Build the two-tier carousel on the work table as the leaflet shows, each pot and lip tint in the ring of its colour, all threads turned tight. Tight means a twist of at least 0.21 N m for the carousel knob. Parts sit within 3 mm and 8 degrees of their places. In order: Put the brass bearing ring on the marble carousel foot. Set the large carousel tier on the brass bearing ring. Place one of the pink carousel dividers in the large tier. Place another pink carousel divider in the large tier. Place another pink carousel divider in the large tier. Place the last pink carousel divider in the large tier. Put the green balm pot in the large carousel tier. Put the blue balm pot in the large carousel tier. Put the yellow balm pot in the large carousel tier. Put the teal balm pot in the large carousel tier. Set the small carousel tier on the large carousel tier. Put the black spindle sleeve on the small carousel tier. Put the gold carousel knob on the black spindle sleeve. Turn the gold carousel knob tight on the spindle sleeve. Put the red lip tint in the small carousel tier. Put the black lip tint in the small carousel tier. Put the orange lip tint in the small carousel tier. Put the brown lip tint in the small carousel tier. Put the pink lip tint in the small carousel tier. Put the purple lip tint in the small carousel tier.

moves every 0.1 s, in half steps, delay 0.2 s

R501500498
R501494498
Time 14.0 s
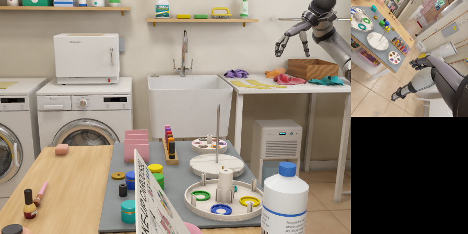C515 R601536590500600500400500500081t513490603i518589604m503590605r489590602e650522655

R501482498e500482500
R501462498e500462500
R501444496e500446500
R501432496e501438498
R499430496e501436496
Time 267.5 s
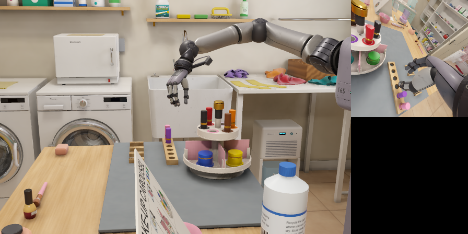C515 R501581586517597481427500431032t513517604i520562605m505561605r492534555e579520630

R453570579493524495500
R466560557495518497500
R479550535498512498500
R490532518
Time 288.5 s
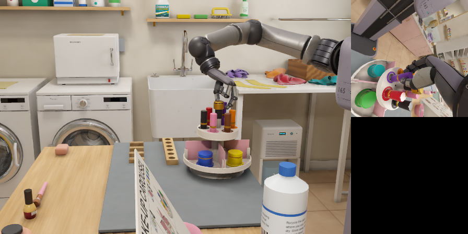C515 R538572548490597477590499457012t512527604i519550605m505553605r491536547e570519617

R503500504
R502502502
R502504502
hold
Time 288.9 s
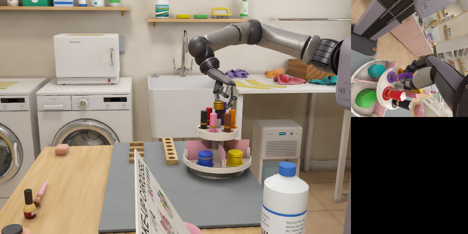C515 R537572548490597477591499458012t512527604i519550605m505553605r491536547e570519617

R500506498
hold
hold
R502504498
R502502500
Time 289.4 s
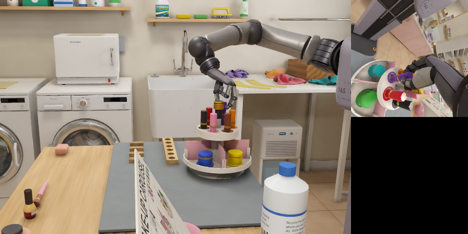C515 R538572548490597477591499458012t512527604i519550605m505553605r491536547e570519617

R502502498
R502500498
R503498493
R503500495
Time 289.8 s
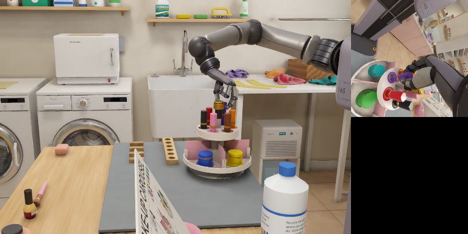C515 R538572548490597477591499457012t512527604i519550605m505553605r491536547e570519617

R503498493
hold
R501502494
R501504496
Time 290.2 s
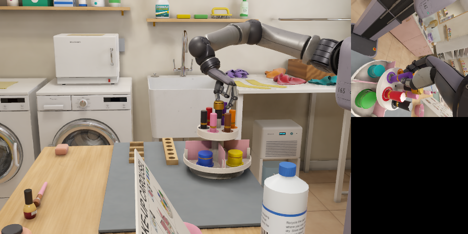C515 R538572548490597477591499457012t512527604i519550605m505553605r491536547e570519617

R502504498
R504504499
hold
R499502496
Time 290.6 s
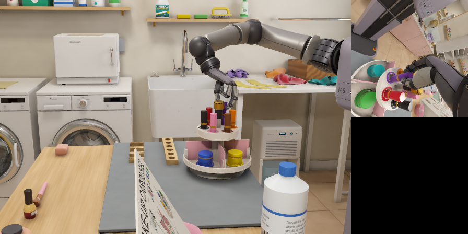C515 R538572548490597477590499457012t512527604i519550605m505553605r491536547e570519617

R497502496
R495502495
R497500496
R498500498
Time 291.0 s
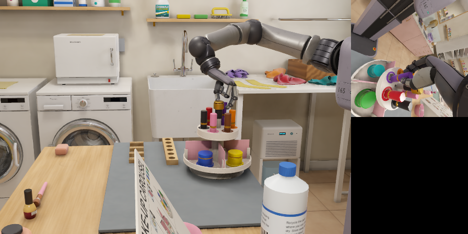C515 R537572547490597477590499457012t512527604i519550605m505553605r491536547e570519617

R500500500
R500498502t503519493i499493497m500489494
hold
R500502502
